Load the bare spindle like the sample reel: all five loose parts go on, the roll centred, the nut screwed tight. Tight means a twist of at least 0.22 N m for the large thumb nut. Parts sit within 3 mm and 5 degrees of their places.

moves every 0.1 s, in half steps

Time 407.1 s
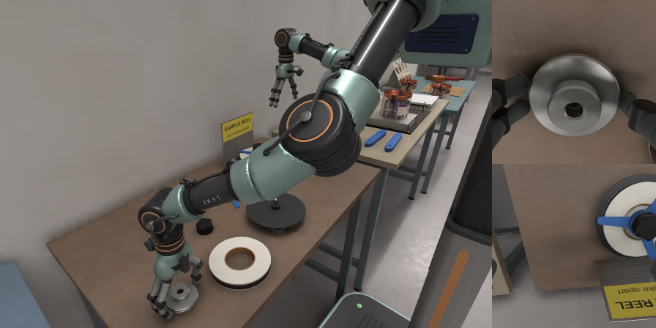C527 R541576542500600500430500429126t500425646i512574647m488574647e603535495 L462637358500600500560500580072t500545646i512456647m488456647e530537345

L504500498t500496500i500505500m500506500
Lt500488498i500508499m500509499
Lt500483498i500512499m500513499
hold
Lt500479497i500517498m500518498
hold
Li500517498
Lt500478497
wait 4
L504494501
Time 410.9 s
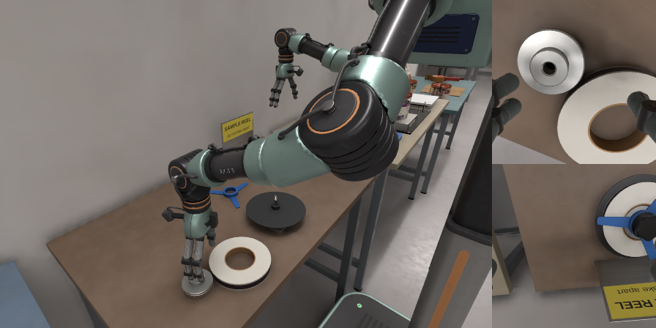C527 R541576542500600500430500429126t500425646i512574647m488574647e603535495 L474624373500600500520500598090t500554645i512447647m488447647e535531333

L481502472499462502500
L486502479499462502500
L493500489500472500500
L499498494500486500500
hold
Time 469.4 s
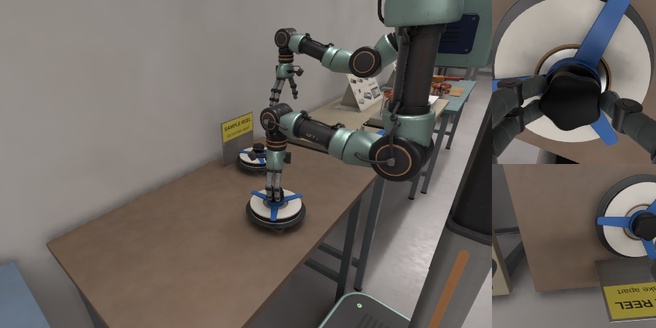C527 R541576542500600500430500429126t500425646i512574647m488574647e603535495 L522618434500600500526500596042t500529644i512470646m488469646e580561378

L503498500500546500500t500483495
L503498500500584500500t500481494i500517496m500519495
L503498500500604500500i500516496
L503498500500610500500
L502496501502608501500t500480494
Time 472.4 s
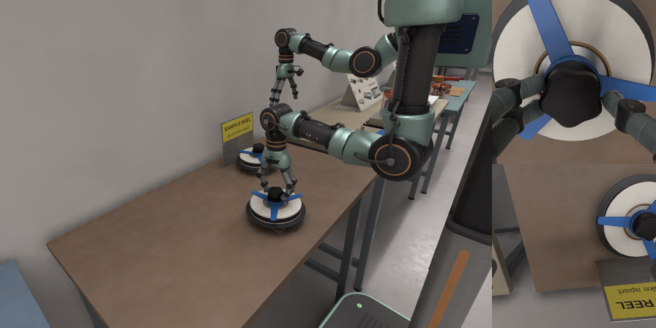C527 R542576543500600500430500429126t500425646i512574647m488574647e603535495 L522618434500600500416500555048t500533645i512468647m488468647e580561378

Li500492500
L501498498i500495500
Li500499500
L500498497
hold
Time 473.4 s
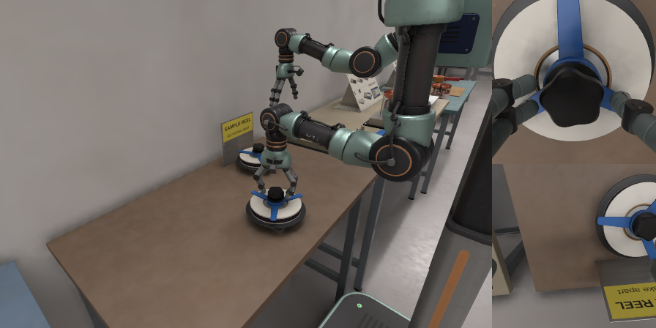C527 R541576542500600500430500429126t500425646i512574647m488574647e603535495 L522618434500600501401500517060t500539645i512462647m488462647e579561378

L503498500501384498500
L503498500501382498500
L501500498498384499500
L501500498498384499500
L501498498500382500500
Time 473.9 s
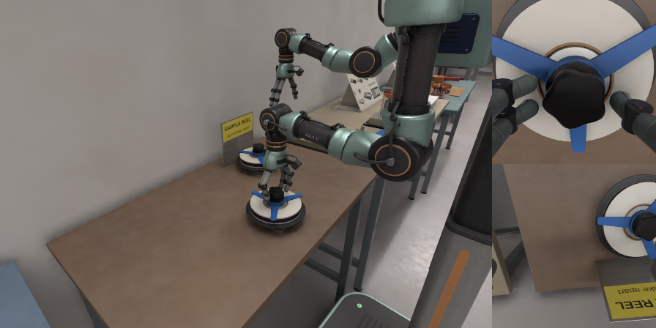C527 R541576542500600500430500429126t500425646i512574647m488574647e603535495 L522618434500600500436500423060t500539645i512462647m488462647e579561378

L501498498500384500500
L503498500500384500500
L503498500500382500500
L503498500500382500500
L501498498500382500500
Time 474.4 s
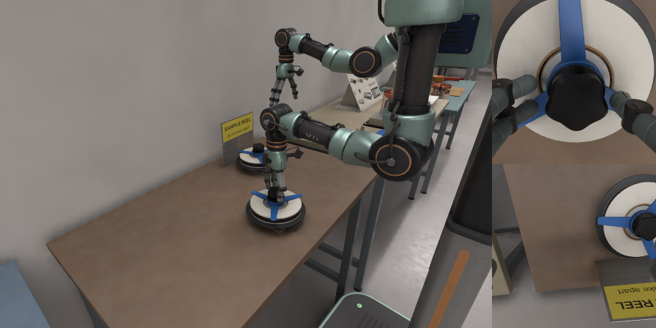C527 R541576542500600500430500429126t500425646i512574647m488574647e603535495 L522618434500600500532500405060t500539645i512462647m488462647e579561378

L501498498500382500500
L501498498500382500500
L501498498500382500500
L503498500500380500500
L503498500500380500500
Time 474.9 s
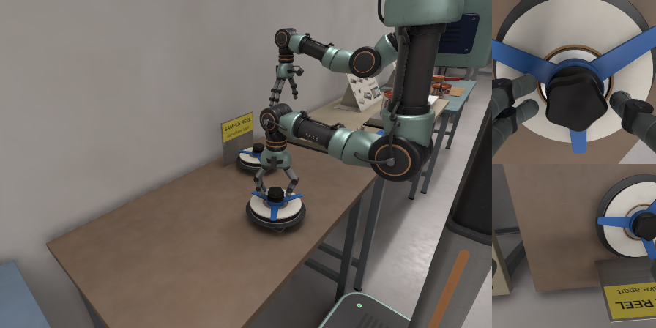C527 R541576542500600500430500429126t500425646i512574647m488574647e603535495 L522618434500600500598500481060t500539645i512462647m488462647e579561378

L503498500500384500500
L501498498500382500500
L501498498500382500500
L501498498500384500500
L501498498500384500500
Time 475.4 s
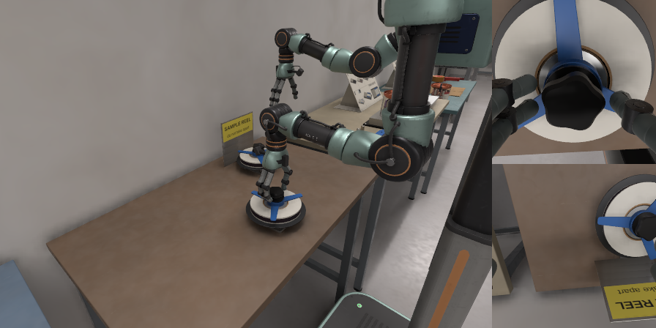C527 R541576542500600500430500429126t500425646i512574647m488574647e603535495 L522618434501600500566500575060t500539645i512462647m488462647e579561378

L503500500500388500500t500496500i500504500m500504500
L503500500500426500500t500488500i500512500m500512500
L503498500500464500500i500512500m500512500
L501498498500488500500t500498500i500502500m500502500
Lt500492498i500506498m500506498
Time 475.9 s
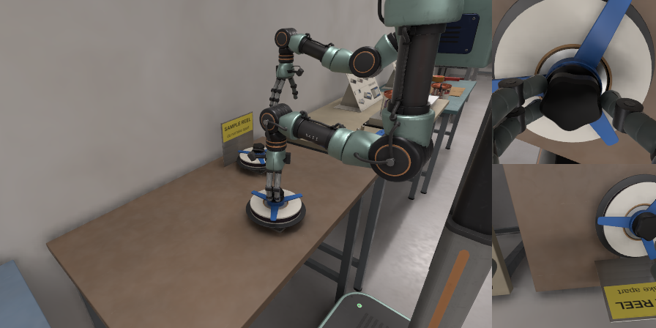C527 R541576542500600500430500429126t500425646i512574647m488574647e603535495 L522618434501600500526500597045t500531645i512470647m488469647e579561378

Lt500484495i500511496m500513496
L503498500500508500500t500479494i500516496m500517496
L503498500502544501500
L503496500502582501500t500479494i500516497m500518496
L503496500500606500500i500516496
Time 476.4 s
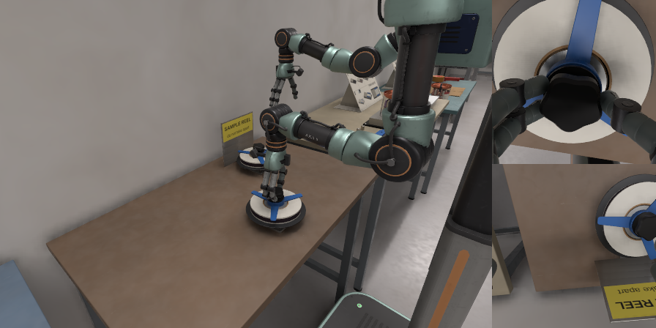C527 R541576542500600500430500429126t500425646i512574647m488574647e603535495 L522618434500600501560499580040t500529645i512472646m488471646e579561378

L501498498499610502500
L501498498502610501500i500515496
L501498498502610501500
L500498500500608500500t500480494i500514497m500516496
L500498500500610500500
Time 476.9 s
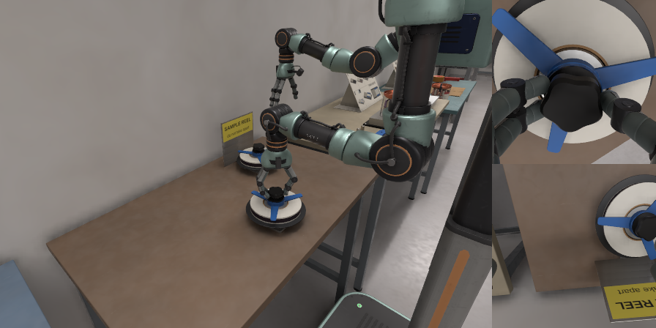C527 R542576542500600500430500429126t500425646i512574647m488574647e603535495 L523618434501600500600499496040t500529645i512473646m488471646e579561378

L500498500502608501500
L500498500502610501500t500481494i500513497m500515496
L499498502502608501500i500512497
L499498502500608500500m500514496
L499498502500608503500t500481494
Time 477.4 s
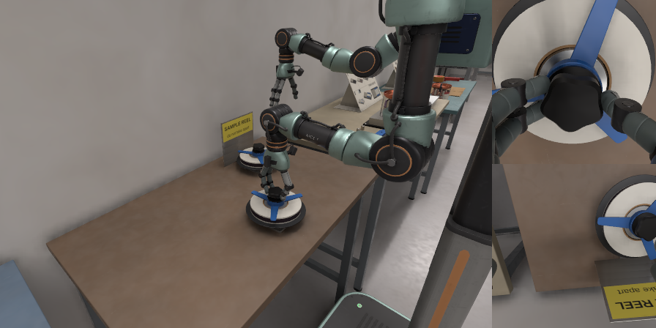C527 R542576542500600500430500429126t500425646i512574647m488574647e603535495 L523618434501600500554500416040t500529645i512473646m488472646e579561378

L499498502502608501500
L499498502502610501500
L498498503502610501500
L499498504502608501500
L499498504502610501500
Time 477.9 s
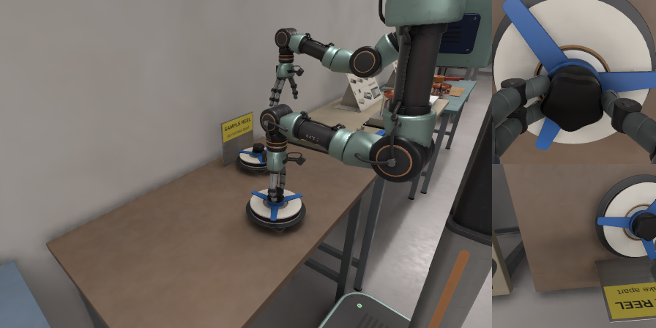C527 R542576542500600500430500429126t500425646i512574647m488574647e603535495 L522618433501600500461500408040t500530645i512473646m488472646e579561378

L499498504502610501500
L501498506502610501500
L501498506502610501500
L502498504502610501500
L502498504500608500500
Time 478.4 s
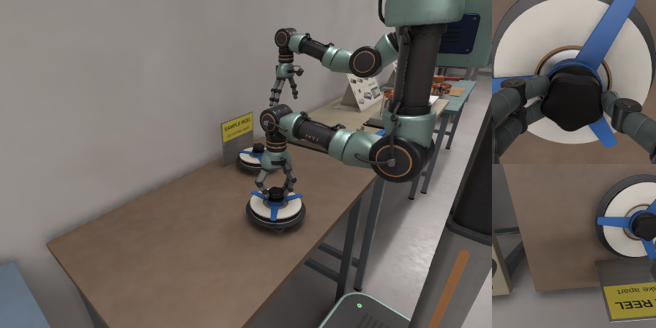C527 R541576542500600500430500429126t500425646i512574647m488574647e603535495 L522618433500600500402500480040t500529645i512473646m488472646e579561378

L502498504500608500500t500485496i500510498m500511498
L503498505500610500500t500495499i500503499m500504499
L503498505502600501500t500501500i500499500m500499500
L505498504503566500500t500502500i500498500m500498500
Lt500503500i500498500m500497500
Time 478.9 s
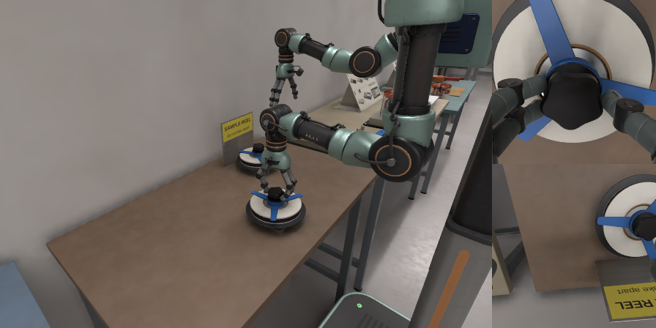C527 R541576542500600500430500429126t500425646i512574647m488574647e603535495 L522618434500600501416500555045t500532645i512470647m488469647e579561378

Lt500504500i500497500m500496500
L503498500t500508500i500491500m500493500
Lt500506500
Li500494500
Li500498500
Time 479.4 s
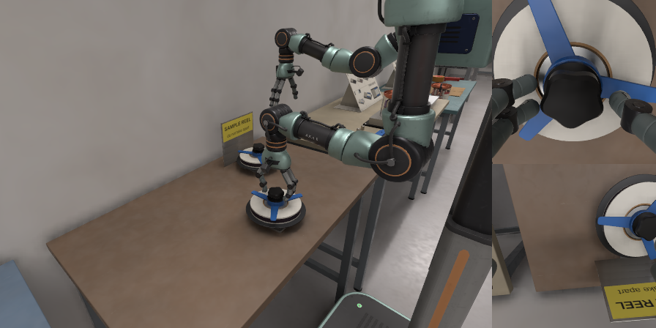C527 R542576543500600500430500429126t500425646i512574647m488574647e603535495 L522618434501600501416500555059t500538645i512462647m488463647e579561378

L501498498499488502500
L501498498500446500500
L503498500500408500500
L503498500500390500500
L503498500500384500500
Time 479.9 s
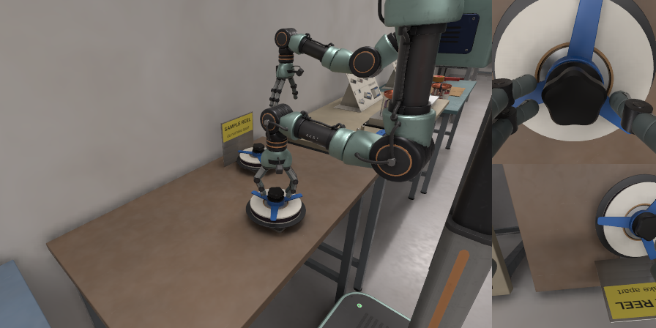C527 R541576542500600500430500429126t500425646i512574647m488574647e603535495 L522618434500600501400500493060t500539645i512462647m488462646e580561378

L501498498498386499500
L501500498498386499500
L500500500500388500500
L501498498500384500500
L503498500500384500500
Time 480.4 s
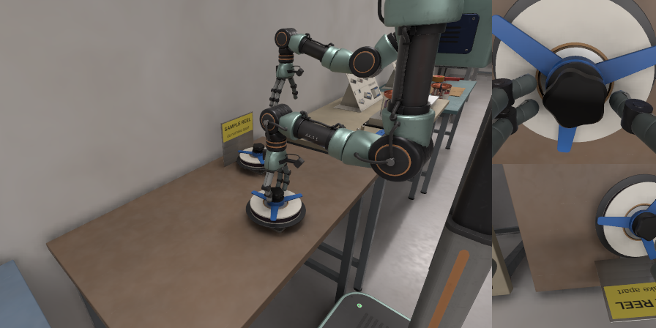C527 R541576542500600500430500429126t500425646i512574647m488574647e603535495 L522618434500600500453500412060t500539645i512462647m488462646e579561378

L503498500500386500500
L503498500500386500500
L501498498500386500500
L501498498500384500500
L501498498500384500500
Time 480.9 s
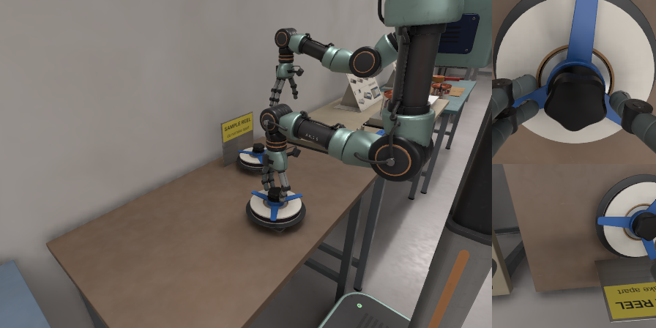C527 R541576542500600500430500429126t500425646i512574647m488574647e603535495 L522618434500600500551500414060t500539645i512462647m488462646e579561378

L501498498500384500500
L501498498500386500500
L503498500500386500500
L503498500500386500500
L503498500500384500500
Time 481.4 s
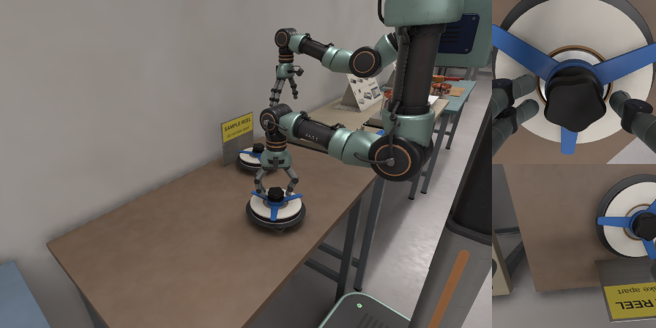C527 R541576542500600500430500429126t500425646i512574647m488574647e603535495 L522618434500600500600500498060t500539645i512462647m488462646e579561378

L501498498500386500500
L501498498500386500500
L501498498500384500500
L503498500500384500500
L503500500500384500500
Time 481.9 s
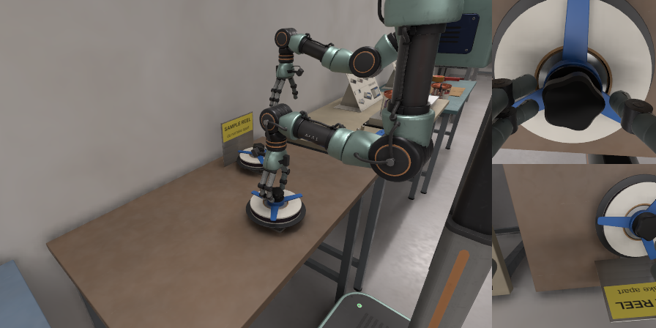C527 R541576542500600500430500429126t500425646i512574647m488574647e603535495 L522618434500600500555499584060t500539645i512462647m488462646e579561378

L503500500500386500500
L501498498500396500500t500494500i500506500m500506500
L501498498500434500500t500488500i500512500m500512500
L501498498500470500500t500488500i500512500m500512500
Lt500497500i500503500m500503500
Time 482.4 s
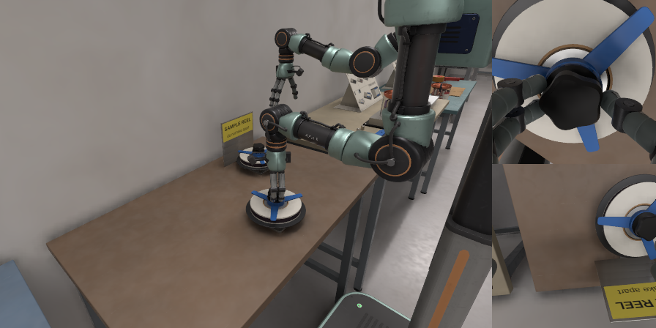C527 R541576542500600500430500429126t500425646i512574647m488574647e603535495 L522618434500600500497500600043t500530646i512470647m488470647e579561378

Lt500493497i500505498m500506498
Lt500484495i500511497m500513497
L502498501500514500500t500480494i500515496m500516496
L503498500500552500500
L503498500502590501500t500479493i500517495m500519495
